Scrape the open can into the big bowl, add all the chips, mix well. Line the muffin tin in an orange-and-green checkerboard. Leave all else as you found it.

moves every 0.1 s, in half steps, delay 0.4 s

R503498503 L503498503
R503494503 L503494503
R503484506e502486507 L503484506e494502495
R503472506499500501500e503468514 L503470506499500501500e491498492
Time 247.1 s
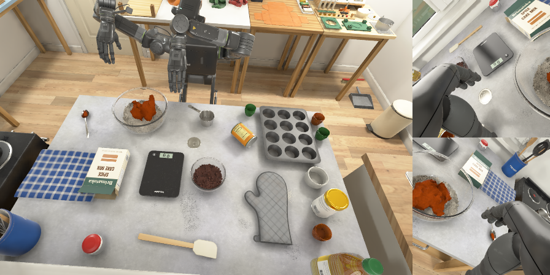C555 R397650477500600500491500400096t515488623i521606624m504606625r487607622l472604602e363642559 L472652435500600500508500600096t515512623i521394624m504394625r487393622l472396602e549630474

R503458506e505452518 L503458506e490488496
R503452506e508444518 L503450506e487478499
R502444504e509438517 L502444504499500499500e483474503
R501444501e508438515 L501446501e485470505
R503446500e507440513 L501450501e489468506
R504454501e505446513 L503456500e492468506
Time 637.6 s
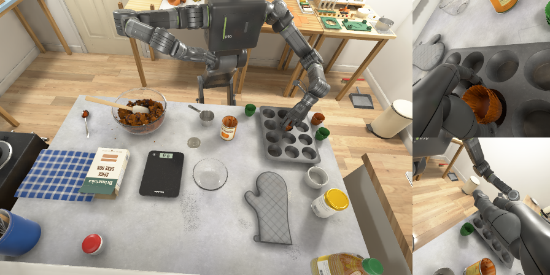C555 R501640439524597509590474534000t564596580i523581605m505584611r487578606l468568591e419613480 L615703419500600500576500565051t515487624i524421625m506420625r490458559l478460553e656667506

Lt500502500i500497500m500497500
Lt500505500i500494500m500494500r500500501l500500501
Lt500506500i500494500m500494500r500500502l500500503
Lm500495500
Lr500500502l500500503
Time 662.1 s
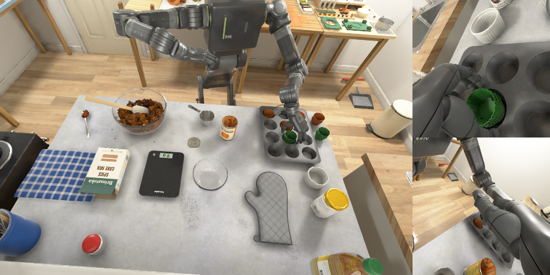C555 R500640439524597509590474534000t564596580i523581605m505584611r487578606l468568591e419613480 L614703399500600500433500575070t514496624i524412625m506409625r490460566l478460559e632671487

hold
Lt501497500i500502500m500501500
Lt501494500i500506500m500507500
Lt500494500m500511500
Lt500494500i500506500m500505500
Lt500495500i500505500m500504500
Lt500499500i500501500m500501500
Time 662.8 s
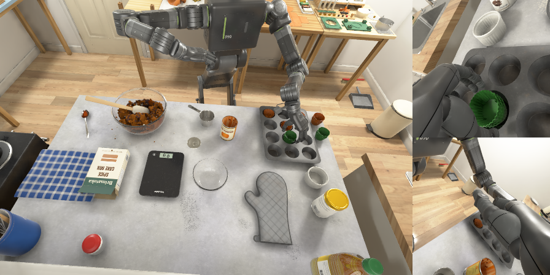C555 R500640439524597509590474534000t564596580i523581605m505584611r487578606l468568591e419613480 L614700399500600500433500575065t515493624i524414625m506413625r490460566l479461560e632670487

Lt500496500i500501500m500504499r500500498l500500498
Lt500495500r500500497
Lt500494500i500503500m500505499r500500497l501500497
Lt500494500r500500497
Lr500500497l500500498
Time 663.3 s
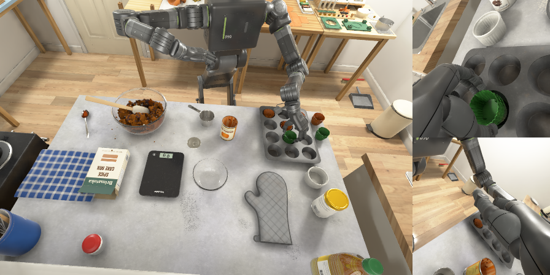C555 R500640439524597509590474534000t564596580i523581605m505584611r487578606l468568591e419613480 L614700399500600500433500575055t515489624i524419625m506419625r490460566l479461559e632670487

L502488504l500500498
L502474504m500504500r500499498l500499498
L499456499e502478486
L491446492e497470477
L468456473r499499499e472468463
L438480449
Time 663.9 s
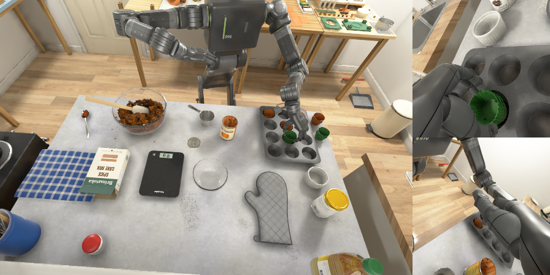C555 R500640439524597509590474534000t564596580i523581605m505584611r487578606l468568591e419613480 L614699399500600500433500575053t515488624i524421625m506420625r490460561l479461555e632670487

L417500433
L414506428
L429518441
L449534458
L475548479
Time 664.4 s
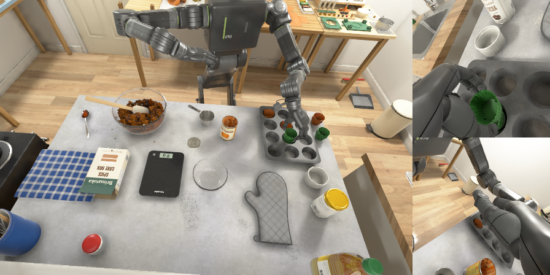C555 R501640439524597509590474534000t564596580i523581605m505584611r487578606l468568591e419613480 L605691392500600500433500575053t515488624i524421625m506420625r490459559l479460554e622662477

L493554493
L503542503
hold
hold
hold
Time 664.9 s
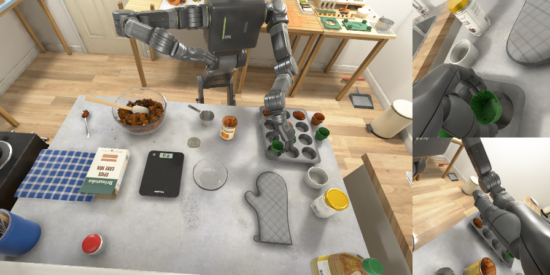C555 R500640439524597509590474534000t564596580i523581605m505584611r487578606l468568591e419613480 L591699380500600501433500575053t515488624i524421625m506420625r490459559l479460554e607659472

hold
hold
Lt500497500i500501500m500502500
Lt500499500i500501500m500501500
Lt500501500i500499500m500499500
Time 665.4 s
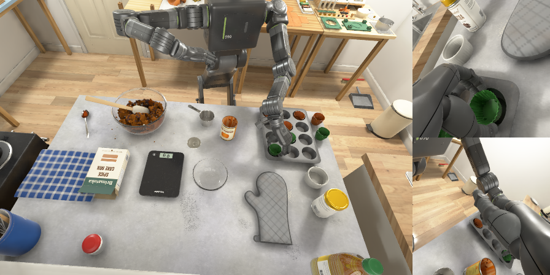C555 R500640439524597509590474534000t564596580i523581605m505584611r487578606l468568591e419613480 L592703380500600500433500575053t515488624i524421625m506420625r490459559l479460554e607660472

Lt500502500i500498500m500498500
Lt500502500i500497500m500497500
Lt500503500i500497500m500497500
Lt500506500i500492500m500493500r500500502l500500502
Lt500504500r500501504l500502503
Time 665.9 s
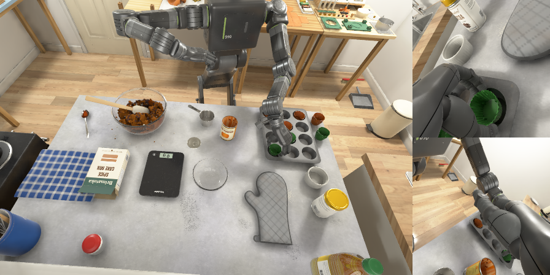C555 R500640439524597509590474534000t564596580i523581605m505584611r487578606l468568591e419613480 L592703380500600500433500575056t515490624i524420625m506419626r490459559l479460554e607660472

Lr500501505
Lr500501503l501501503
Lr500500502
Lr500500502
L503486503l500500501
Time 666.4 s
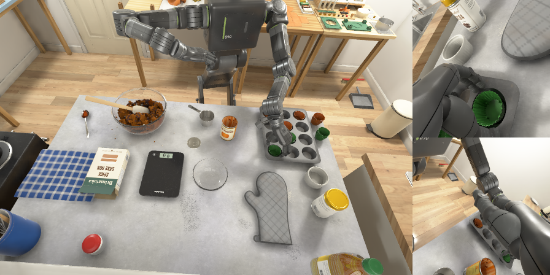C555 R500640439524597509590474534000t564596580i523581605m505584611r487578606l468568591e419613480 L592703380500600500433500575069t515495624i524411625m506411626r490460563l478461557e607660472

L506464505
L522456521
L551468545e567518522
L574488564
L586496572
L577504567
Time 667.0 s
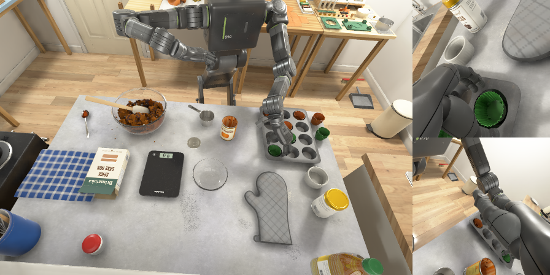C555 R500640439524597509590474534000t564596580i523581605m505584611r487578606l468568591e419613480 L592699381500600500433500575069t515495624i524411625m506411626r490460566l478461559e610659472

L567512557
L546522541
L523530522
L507528507
hold
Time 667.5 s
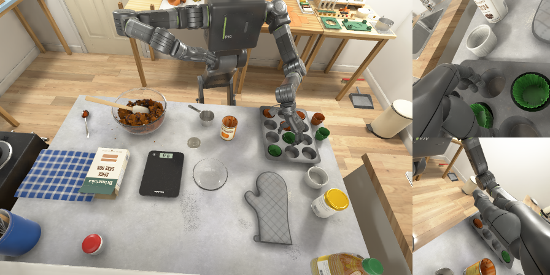C555 R501640439524597509590474534000t564596580i523581605m505584611r487578606l468568591e419613480 L609697395500600500433500575069t515495624i524411625m506411626r490460566l478461559e630668484

L501502501
hold
hold
hold
Lt500495500i500505500m500505500
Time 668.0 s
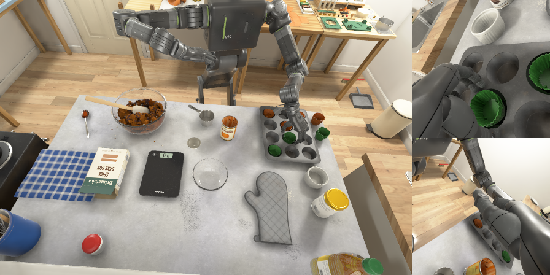C555 R500640439524597509590474534000t564596580i523581605m505584611r487578606l468568591e419613480 L614703399500600500433500575070t515495624i524411625m506411626r490460566l478461559e632671487

Lt500489500i500511500m500511500
Lt500496500i499502500m500502499r500500499
Lt500494500i499503500m500502499r500500497l501499498
Lt500494500i499502500m500502500
Li500504500m500504500r500500497l501500497
Lr500500497l500500498
Lt500495500i500504500l500500498
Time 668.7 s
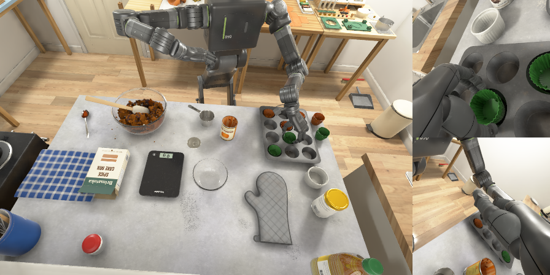C555 R500640439524597509590474534000t564596580i523581605m505584611r487578606l468568591e419613480 L614703399500600500433500575057t515488624i523417625m506416625r490460565l479461559e632671487

Lm500503500r500499498l500499498
Lr500499498
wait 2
L500492503t501494499r500499499l500499499
L500480503
L503464500
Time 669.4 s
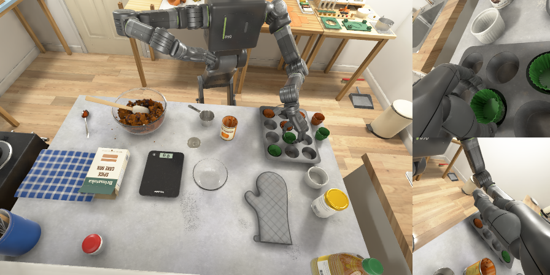C555 R500640439524597509590474534000t564596580i523581605m505584611r487578606l468568591e419613480 L614703399500600500433500575053t515487625i524419626m506418626r490459560l478460554e632671487

L508446494
L525448479e506466479
L549466450e502456472
L570486429e493452466
L580496418e480448460
L573506426e473452461
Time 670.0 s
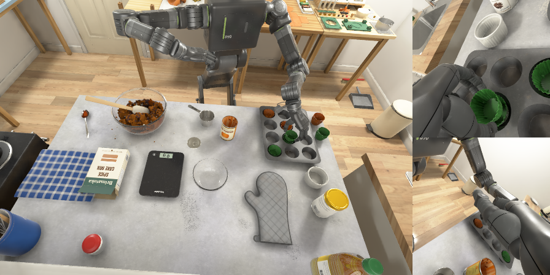C555 R500640439524597509590474534000t564596580i523581605m505584611r487578606l468568591e419613480 L615695398500600500433500575053t515487624i524419626m506418626r490458559l478459553e633667485

L554522446e474464470
L534540469
L517550488
L506546500
L500526503
